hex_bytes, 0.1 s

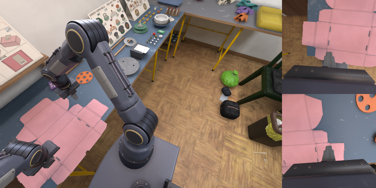R -394 621 378, 0 100 -1, 52 0 85, 0. L -398 599 52, -26 96 5, 50 9 86, 0. Base. Head -66 57. Camera 729, 0 84 54, 100 0 0

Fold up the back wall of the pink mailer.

85281F8878157F481CFED85393D82081E86781DFFF800800800800800
